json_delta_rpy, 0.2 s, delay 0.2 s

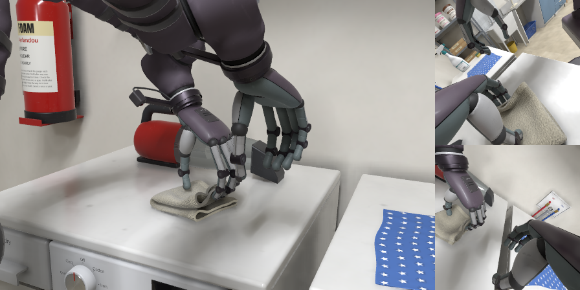R 451 241 131, -1 0 -100, 86 50 0, 60, tips 15 4 140, 21 80 141, 4 79 141, -13 80 136, -28 83 121. L 426 418 39, 0 0 -100, -51 86 0, 62, tips 15 -3 140, 21 -80 140, 4 -80 140, -12 -80 136, -27 -82 121. Camera 190 -303 308, 34 91 -24, 94 -34 2

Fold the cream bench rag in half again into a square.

{"left": {"position": {"x": 5.7, "y": -9.6, "z": 7.1}, "grip": 0.53}}
